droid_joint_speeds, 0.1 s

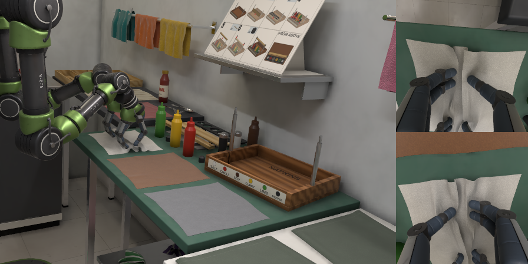R joints -26 -2 122 -17 -83 -156, 453 -71 16, -1 0 -100, -100 2 1, 23, tips 0 -20 144, 12 20 145, -12 21 145. L joints -27 -1 121 -17 -84 -157, 453 61 16, -2 0 -100, 100 -1 -2, 19, tips 0 18 144, 12 -18 146, -12 -19 146. Torso joints 558. Base. Camera -183 -1454 532, 53 80 -28, 84 -53 10

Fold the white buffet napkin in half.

[0.00, 0.00, 0.00, 0.00, 0.00, 0.00, 1.00, 0.000, 0.050, -0.020, 0.000, -0.050, -0.011, 0.000, -0.050, -0.010, 0.00, 0.00, 0.00, 0.00, 0.00, 0.00, 0.82, 0.000, -0.040, -0.008, 0.000, 0.034, 0.002, 0.000, 0.035, 0.001, 0.000, 0.000, 0.000, 0.00]
